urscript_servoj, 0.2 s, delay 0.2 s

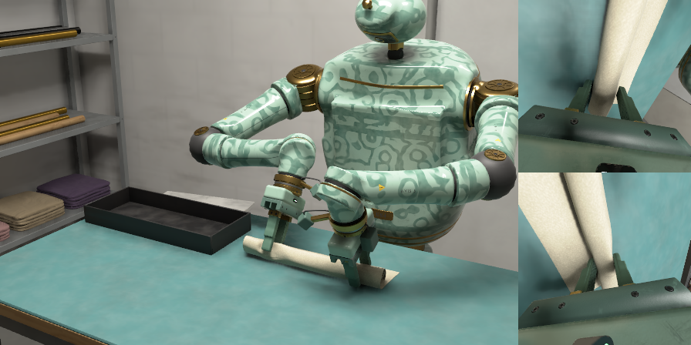R joints 78 32 -78 120 79 -117 30, 521 -102 25, 52 -1 -86, 86 1 52, 30. L joints 90 16 -79 68 144 -135 14, 528 103 24, -39 2 -92, -92 -1 39, 45. Torso joints 225. Camera 1604 558 604, -80 -51 -31, -53 85 -2
servoj([1.3644, 0.5538, -1.3637, 2.0948, 1.3754, -2.0465, 0.5167]) # right
rq_move(185) # right
servoj([1.5693, 0.2849, -1.3865, 1.1832, 2.5080, -2.3649, 0.2384]) # left
rq_move(150) # left
set_torso([0.225])

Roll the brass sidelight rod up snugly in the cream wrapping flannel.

servoj([1.3693, 0.5582, -1.3593, 2.1073, 1.3839, -2.0506, 0.5258]) # right
rq_move(157) # right
servoj([1.5516, 0.3071, -1.3541, 1.2522, 2.4608, -2.3620, 0.2746]) # left
rq_move(255) # left
